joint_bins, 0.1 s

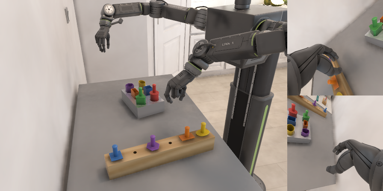R joints 112 71 -113 71 126 -67 -53, 541 -452 239, 0 0 -100, 70 72 0, 48, tips 13 9 105, 20 70 106, 5 70 105, -8 34 55, -18 33 50. L joints 114 47 -121 131 53 -61 86, 463 122 178, 1 -2 -100, -98 18 -2, 28, tips 13 -19 104, 20 -60 106, 6 -60 105, -8 -34 56, -18 -33 50. Torso joints 773. Base. Camera 900 760 610, -38 -79 -47, -89 45 -4

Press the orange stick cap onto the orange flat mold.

128 128 128 128 128 128 128 153 128 128 128 128 128 128 128 128 128 128 128 128 128 128 128 127 140 122 125 125 134 118 90 128 128 128 128 128 128 128 128 128 128 128 128 128 128 128 128 128 128 128
